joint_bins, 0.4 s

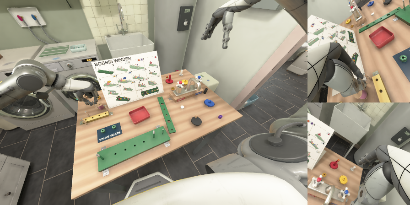R joints 47 91 -5 122 89 -94 45, 526 -422 362, 0 0 -100, 100 0 0, 104, tips 9 -10 133, 25 112 135, 7 113 135, -11 113 131. L joints 54 64 -41 122 94 -67 -13, 566 169 116, 0 -1 -100, -24 97 -1, 0, tips 17 -40 134, 18 -59 135, 7 -47 76, -11 -43 68. Torso joints 636. Base. Head -18 48. Camera 130 -24 513, 64 -20 -74, -30 -95 0

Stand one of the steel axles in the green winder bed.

128 128 128 128 128 128 128 255 128 128 128 128 128 128 128 128 128 128 128 128 140 109 122 148 137 123 122 0 128 127 128 129 130 127 128 128 125 128 127 125 128 128 128 128 128 128
